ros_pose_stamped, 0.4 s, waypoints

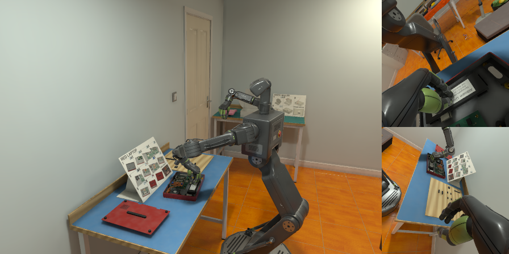R 482 -362 316, 0 0 -100, 13 99 0, 14, tips 15 33 124, 24 62 126, 7 62 125, -10 40 66, -22 39 60. L 344 294 44, 0 -1 -100, 92 38 0, 0, tips 15 -39 125, 24 -51 125, 7 -52 125, -10 -40 66, -21 -39 59. Base. Camera -538 1553 877, 56 -78 -29, -81 -58 0
right_pose: {position: {x: 0.4820, y: -0.3618, z: 0.3157}, orientation: {x: 0.065, y: 0.998, z: 0.000, w: 0.001}}
right_gripper: {position: 0.0141}
right_thumb: {thumb_x: 0.0153, thumb_y: 0.0325, thumb_z: 0.1242}
right_index: {index_x: 0.0240, index_y: 0.0615, index_z: 0.1256}
right_middle: {middle_x: 0.0066, middle_y: 0.0616, middle_z: 0.1252}
right_ring: {ring_x: -0.0097, ring_y: 0.0398, ring_z: 0.0658}
right_little: {little_x: -0.0215, little_y: 0.0391, little_z: 0.0596}
left_pose: {position: {x: 0.3442, y: 0.2942, z: 0.0440}, orientation: {x: 0.555, y: 0.832, z: -0.004, w: 0.002}}
left_gripper: {position: 0.0000}
left_thumb: {thumb_x: 0.0154, thumb_y: -0.0394, thumb_z: 0.1247}
left_index: {index_x: 0.0242, index_y: -0.0506, index_z: 0.1251}
left_middle: {middle_x: 0.0066, middle_y: -0.0516, middle_z: 0.1254}
left_ring: {ring_x: -0.0101, ring_y: -0.0404, ring_z: 0.0659}
left_little: {little_x: -0.0213, little_y: -0.0394, little_z: 0.0594}
base: {forward: 0.0000, left: 0.0000, turn_left: 0.000}

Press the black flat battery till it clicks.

right_pose: {position: {x: 0.4816, y: -0.3623, z: 0.3157}, orientation: {x: 0.065, y: 0.998, z: 0.000, w: 0.001}}
right_gripper: {position: 0.0146}
right_thumb: {thumb_x: 0.0153, thumb_y: 0.0331, thumb_z: 0.1242}
right_index: {index_x: 0.0240, index_y: 0.0610, index_z: 0.1256}
right_middle: {middle_x: 0.0065, middle_y: 0.0616, middle_z: 0.1260}
right_ring: {ring_x: -0.0097, ring_y: 0.0396, ring_z: 0.0652}
right_little: {little_x: -0.0217, little_y: 0.0394, little_z: 0.0589}
left_pose: {position: {x: 0.3446, y: 0.2937, z: 0.0358}, orientation: {x: 0.555, y: 0.832, z: -0.004, w: 0.002}}
left_thumb: {thumb_x: 0.0219, thumb_y: -0.0835, thumb_z: 0.0963}
left_index: {index_x: 0.0172, index_y: -0.0289, index_z: 0.1130}
left_middle: {middle_x: 0.0040, middle_y: -0.0294, middle_z: 0.1107}
left_ring: {ring_x: -0.0101, ring_y: -0.0404, ring_z: 0.0634}
left_little: {little_x: -0.0213, little_y: -0.0394, little_z: 0.0574}
